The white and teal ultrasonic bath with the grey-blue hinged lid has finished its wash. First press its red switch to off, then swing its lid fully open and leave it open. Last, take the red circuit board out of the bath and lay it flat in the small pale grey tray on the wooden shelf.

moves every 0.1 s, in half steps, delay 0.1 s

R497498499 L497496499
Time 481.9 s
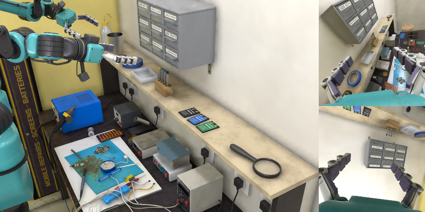C529 R467597506568535565434492574116e321560491 L413610625584536459451519415116e311554564

R497500499 L497500499
R497506499e502510499 L497508499e501510502
R497518497e502520499 L497518499e501522502
R499530498e502536499 L499530498e500536500
R499542498e502546499 L499542498e500546500
R499554498e502552499 L498554496e501552502
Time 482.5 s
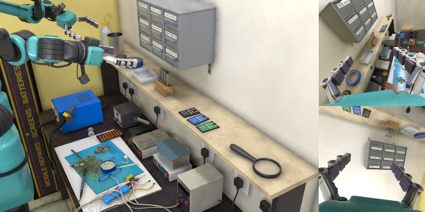C529 R467600506568535564434492574116e321563491 L413613625584536459451519415116e311557564

R497564497e504554498 L497564497e502554505
R497560497e502554499 L497560499e502554504
R497558499e502552499 L497558499e502554505
R497550499e502552499 L497550499e501554502
R497550499e502552499 L499550498e500554500
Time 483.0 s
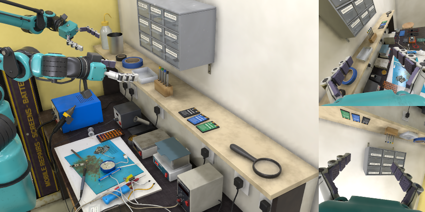C529 R467612506568535565434492574116e322574491 L413626625584536459451519415116e312568564

R498550496e502552499 L499550498e501554502
R498550496e502552499 L499548498e500554500
R499552498e502552499 L497550499e501554502
R497550499e502554499 L497548499e500554500
R497552499e500554500 L497552499e501554502
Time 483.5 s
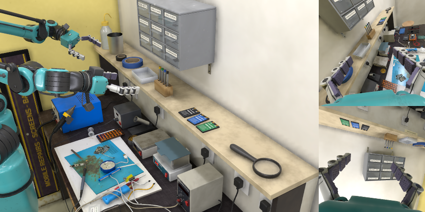C529 R467624505568535565434492574116e322585491 L413637625584536459451519415116e312579564

R497548499e500554500 L497548499e500554500
R497550499e502554499 L497550499e500554500
R499550498e502554499 L499550498e500554500
R499552498e502554499 L499552498e500554500
R499550498e502554499 L499550498e500554500
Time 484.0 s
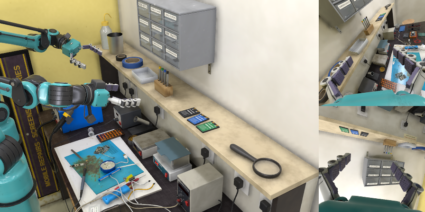C529 R467635506568535565434492574116e322596491 L413648625584536459451519415116e312590564

R497550499e500554500 L497550499e500554500
R497550499e500554500 L497550499e500554500
R497552497e500554500 L497552499e500554500
R497552499e502554499 L499552498e500554500
R499550498e502554499 L499550498e500554500
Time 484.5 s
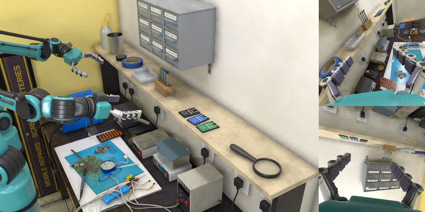C529 R467646506568535565434492574116e322607491 L413659625584536459451519415116e312601564

R499544498e500554500 L499542498e498554496
R499534498e498552501 L497532497e498550495
R497522497e498536501 L497520497e498536496
hold
L497502499
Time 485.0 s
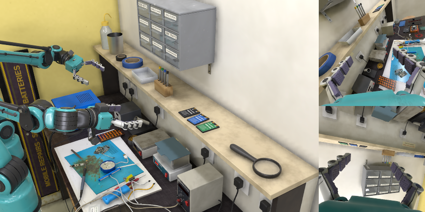C529 R467655506568535565434492574116e321618491 L413668625584536459451519415116e311612564

hold
hold
hold
R499512503490496493460
R497530508477490484460
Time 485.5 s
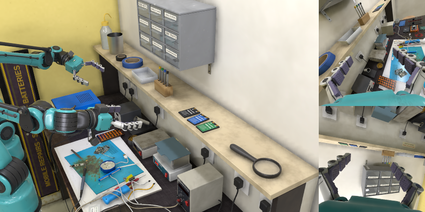C529 R467656505568535564434492574116e321619491 L413669625584536459451519415116e311613564

R497554517461484472460 L499498498
R497572521446478463460
R496586524436474457460
R496592526429472455460
R496594526426468454460
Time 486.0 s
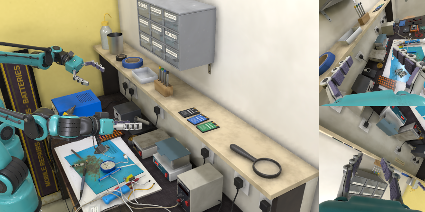C529 R467669510568540561427531561047e322618489 L413669625584536459451519415116e311613564

R499592527426466454464
R501590526425464455500
R501588526425462457500
R503586525426460459500
R504584523426458459500
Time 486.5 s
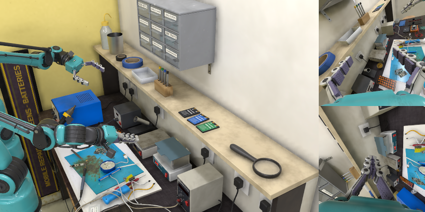C529 R467691516568549554438578508000e329616483 L413669625584536459451519415116e311613564

R506582523425456462500
R508578523425456462500
R508576523426454463500
R510574522427454465500
R512572521428452467500
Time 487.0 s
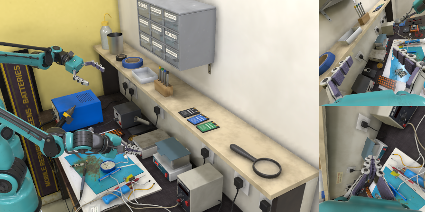C529 R469706521567556548465582454000e341613482 L413669625584536459451519415116e311613564

R514568520426450468500
R515566519427448470500
R517564519428446471500
R520564519430444472500
R522564519430444472500
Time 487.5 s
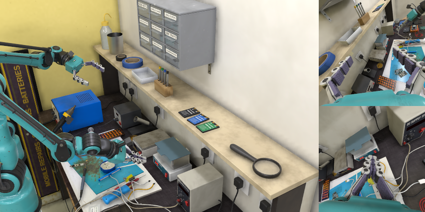C529 R472721525565564541507549413000e358613484 L413669625584536459451519415116e311613563

R526562519436446474500
R525558517442450478500
R522546514454460486500
R516534510467472491500
R509518505480484494500
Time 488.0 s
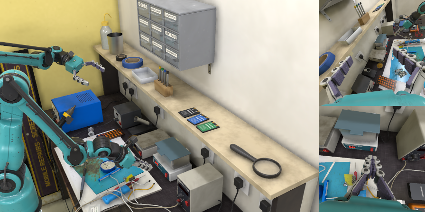C529 R478734529562570535544506411000e376616489 L413669625584536459451519415116e311613563

hold
hold
hold
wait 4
R497496499
R497494499
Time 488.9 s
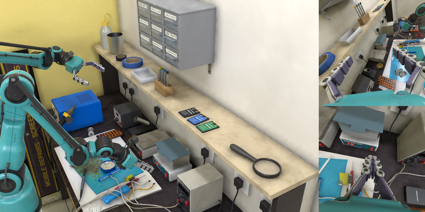C529 R478736530562571534549500413000e379617490 L413669625584536459451519415116e311613563

hold
R497494499
hold
hold
R511516506
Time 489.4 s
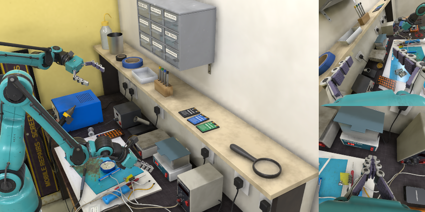C529 R478735530562571534549500413000e379617490 L413669625584536459451519415116e311613563

R524536513
R541560523
R548572529501500502500
R547572527
R541562523
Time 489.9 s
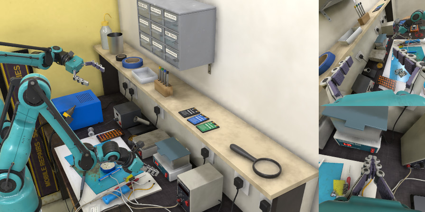C529 R485745534562571534549500413000e391622495 L413669625584536459451519415116e311613563

R532546516
R521532512500500500500
R515522509
R510516507
R506510504
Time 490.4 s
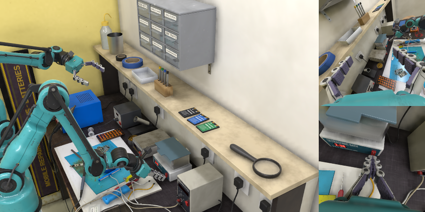C529 R491754537562571534548500413000e404630499 L413669625584536459451519415116e311613563

hold
hold
hold
R508502503
R511502504
hold
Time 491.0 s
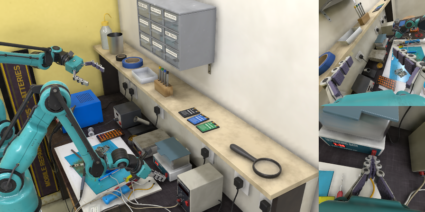C529 R491755537562571534548500413000e405632500 L413669625584536459451519415116e311613564

hold
hold
R501496502
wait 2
R484480494
R467462491501498497500
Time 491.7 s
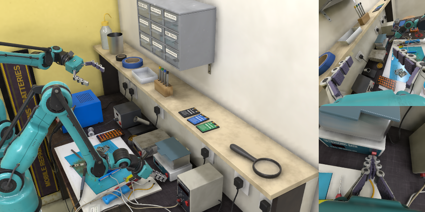C529 R492756538562571534548500413000e406632500 L413669625584536459451519415116e311613563

R452434511503498492500
R452416539508498488500
R467416563509498485500
R489430567509500485500
R511446559508500488500
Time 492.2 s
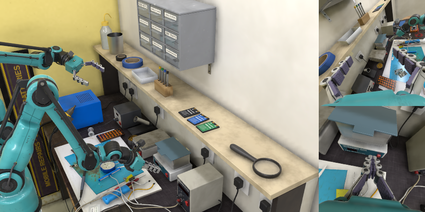C529 R485744542565567537549500413000e394624499 L413669625584536459451519415116e311613563

R526454547506500489500
R527450530507498490500
R518440516507498490500
R513424509507500490500
R518410510506500489500
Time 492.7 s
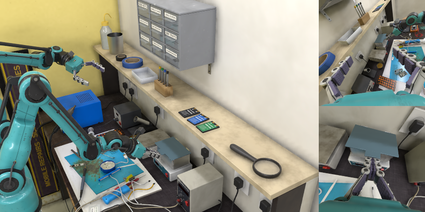C529 R488734551569560540550500413000e388622499 L413669625584536459451519415116e311613563

R536408521508500488500
R556414532507500486500
R579436543508500488500
R591458551506500489500
R591478551
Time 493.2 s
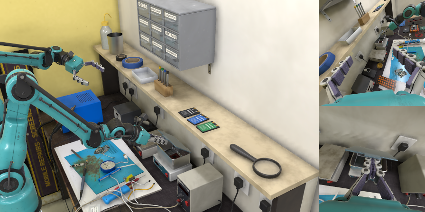C529 R497717556574553542550500413000e381618496 L413669625584536459451519415116e311613563

R580488545
R561494533
R541496523
R523496512
hold
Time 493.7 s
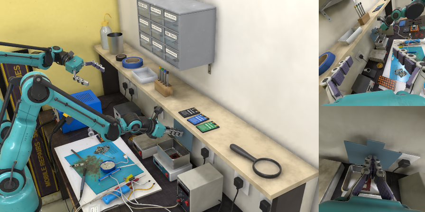C529 R513714565575550543550500413000e391623501 L413669625584536459451519415116e311613563

hold
hold
hold
R487500491498500505500
R473504484493500514540
R459510477488500523540
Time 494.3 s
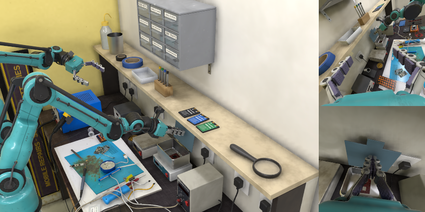C529 R514714566575550543550500413000e391624502 L413669625584536459451519415116e311613563

R453514473483500530540
R459516477481500535540
R465518481479500536540
R474516486479500536521
R477516488480500533500
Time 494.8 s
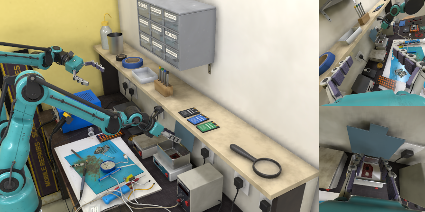C529 R505718561561571535550500413059e386621499 L413669625584536459451519415116e311613563

R482510490485500529500
R486506493488500521500
R491502495492500512500
hold
hold
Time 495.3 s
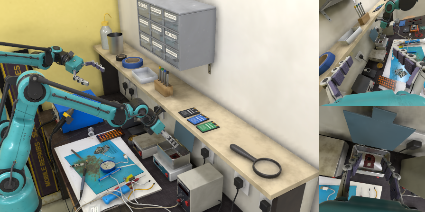C529 R502720560548583527550500413060e388622500 L413669625584536459451519415116e311613563

hold
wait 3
R506520504503502497500
R512544508504502494500
R518572511507502490500
R520584511507502490500
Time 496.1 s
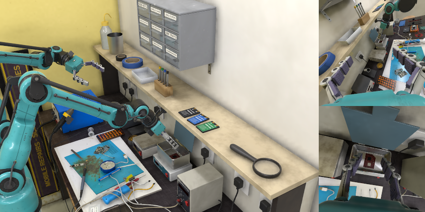C529 R503725561550582528549500413060e392624502 L413669625584536459451519415116e311613563

R515580509
R509568505
R503548503
R500532500
hold
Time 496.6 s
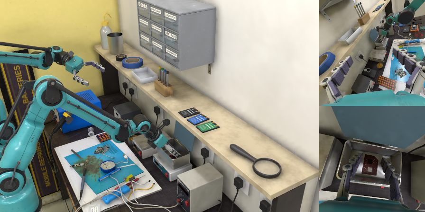C529 R506740562553580529548500412060e399629506 L413669625584536459451519415116e311613563

hold
hold
R499498498
hold
hold
R499496498500500500483
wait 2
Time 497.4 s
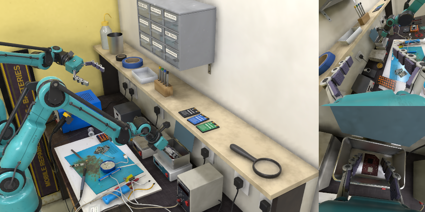C529 R506742562553580529548500412060e400630507 L413669625584536459451519415116e311613563

hold
hold
hold
R500490500
R500472500
R500446500
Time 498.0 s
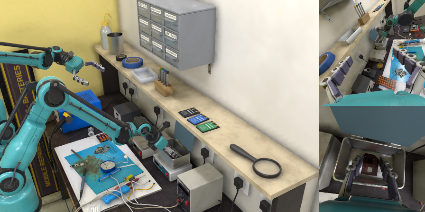C529 R506742562553580529548500412049e400630507 L413669625584536459451519415116e311613563

R497418499
R494400496
R491390495
R470402483
R439424467
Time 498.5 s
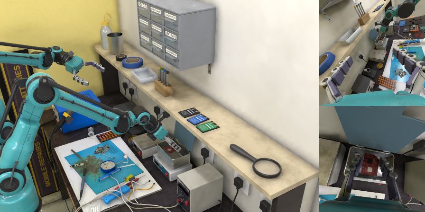C529 R506726562552580529548500412049e392624503 L413669625584536459451519415116e311613563

R409448449
R396462440
R404470445
R423478456
R450484472
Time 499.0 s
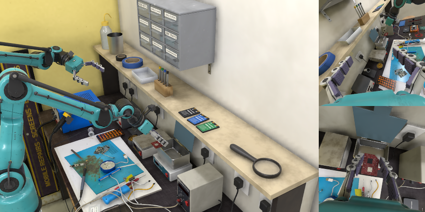C529 R490715553553580529548500412049e374616493 L413669625584536459451519415116e311613563

R473492484
hold
hold
hold
hold
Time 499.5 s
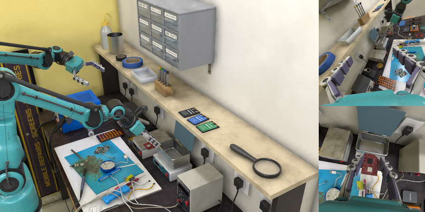C529 R483713549553580529548500412049e367614490 L413669625584536459451519415116e311613564

R490478511
R479458527
R467432548
R456414562500502500500
R449402572
R447396577
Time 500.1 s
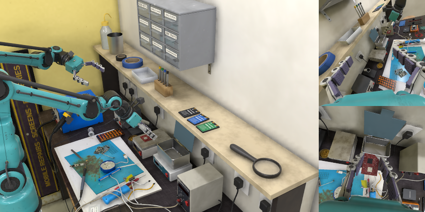C529 R479704556552580529548500412049e362613488 L413669625584536459451519415116e311613563

R448396579
R449396581
R449396581502500499500
R450396582502502499500
R450398584
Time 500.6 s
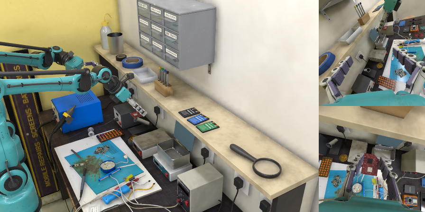C529 R468683572553580528547500412049e356613485 L413669625584536459451519415116e311613564

R452398588502502499500
R453400590502502499500
R454402591
R465414602502502499500
R480428610502502499500
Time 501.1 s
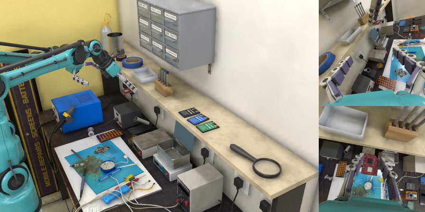C529 R458663591553580527545500411049e358613489 L413669625584536459451519415116e311613563

R501454618502504499500
R518476617
R523494599
R521500574
R512500541501500497500
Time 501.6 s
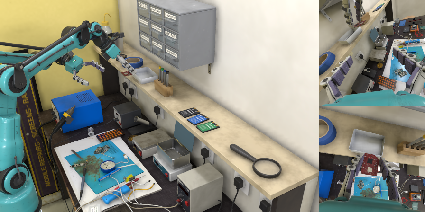C529 R458654614554580526543500410048e368617507 L413669626584536459451519415116e311613563

hold
hold
hold
hold
hold
hold
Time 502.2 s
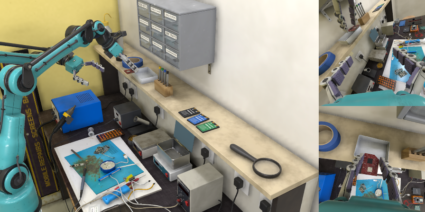C529 R460654619555580526543500410048e371619512 L413669625584536459451519415116e311613563

hold
hold
R500496496
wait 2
R517500503
R536506512501500502500
R556510523
R564516526
R557524524
